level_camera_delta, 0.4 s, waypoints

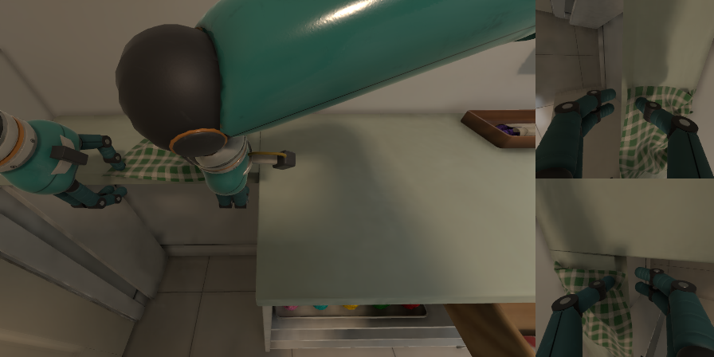R -52 244 257, -1 83 56, -2 56 -83, 27, tips 0 -23 145, 12 22 146, -12 22 146. L -270 245 256, 0 84 55, 1 -55 84, 28, tips 0 24 145, 12 -20 146, -12 -22 146. Base. Head 0 44. Camera 1046, 0 69 72, 100 0 0

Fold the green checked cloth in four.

R501498504502500500492t500504501i500495501m500495500 L500499504502500500491t500493498i500503499m500504500 B500500500
